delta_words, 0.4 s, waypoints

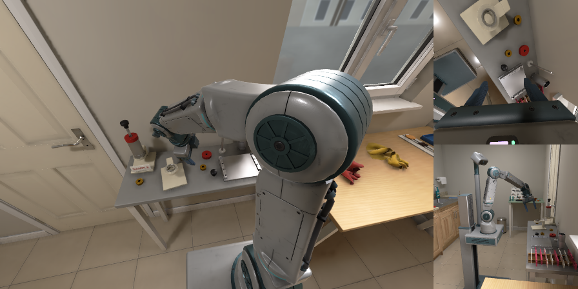R -92 439 442, 21 91 36, 13 -39 91, 79. Base. Camera 684, 0 67 75, 100 0 0

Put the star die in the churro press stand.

R left 133 down 60 away 8 tipnear 4 cw 8 tipleft 18 close 14 B500500500
